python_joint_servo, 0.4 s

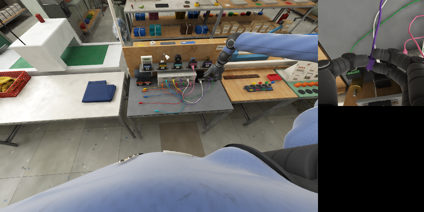R joints 91 58 -109 92 -67 -6 53, 791 -515 179, 11 -5 -99, 33 94 -1, 6, tips 0 -16 158, 15 12 159, -15 14 160. Torso joints 878. Base. Camera 125 -14 878, 52 -3 -85, -6 -100 -1
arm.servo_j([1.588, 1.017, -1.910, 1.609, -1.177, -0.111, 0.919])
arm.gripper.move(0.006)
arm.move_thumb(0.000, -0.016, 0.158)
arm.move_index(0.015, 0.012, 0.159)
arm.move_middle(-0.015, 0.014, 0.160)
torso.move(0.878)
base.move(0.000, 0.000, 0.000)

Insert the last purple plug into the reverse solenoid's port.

arm.servo_j([1.615, 0.940, -1.924, 1.425, -1.154, -0.010, 0.546])
arm.gripper.move(0.000)
arm.move_thumb(0.000, -0.002, 0.150)
arm.move_index(0.015, 0.002, 0.154)
arm.move_middle(-0.015, 0.001, 0.153)
torso.move(0.882)
